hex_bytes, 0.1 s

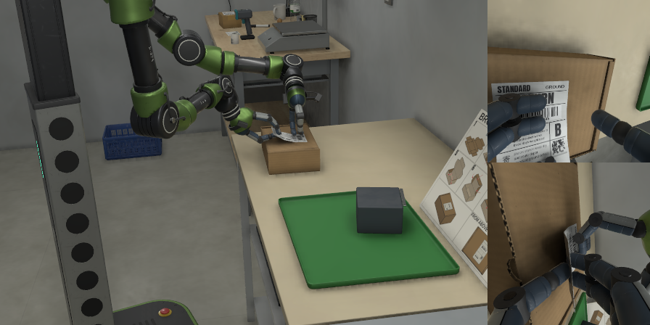R 66 667 1883, 91 41 6, 41 -91 3, 0, tips 0 -6 144, 12 7 146, -12 6 146. L 139 669 1857, 3 91 -41, 6 -41 -91, 43, tips 0 30 129, 12 -30 130, -12 -30 130. Base. Camera 1589, -2 38 93, 100 5 0

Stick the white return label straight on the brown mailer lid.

800800800800800800FFF800800800800800800800800800803804800800800800A82800800800800800800800800800800800800
